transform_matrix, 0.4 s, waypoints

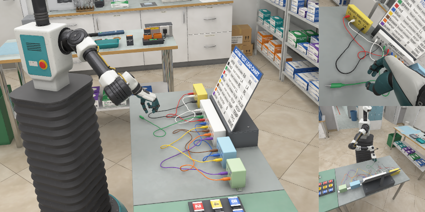R 214 -413 79, 2 0 -100, 50 -87 1, 21, tips 14 29 124, 24 65 125, 6 65 125, -10 40 66, -22 39 59. Base. Camera -1372 -1192 969, 82 37 -44, 39 -92 -6
matrix: 0.866 0.500 0.015 0.214 0.500 -0.866 0.002 -0.413 0.014 0.006 -1.000 0.079; gripper: 0.021; thumb: 0.014 0.029 0.124; index: 0.024 0.065 0.125; middle: 0.006 0.065 0.125; ring: -0.010 0.040 0.066; little: -0.022 0.039 0.059
base: 0.000 0.000 0.000

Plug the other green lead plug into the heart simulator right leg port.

matrix: 0.573 0.819 0.041 0.232 0.817 -0.574 0.060 -0.369 0.073 -0.001 -0.997 0.065; thumb: 0.014 0.030 0.124; middle: 0.006 0.064 0.125; little: -0.021 0.039 0.059
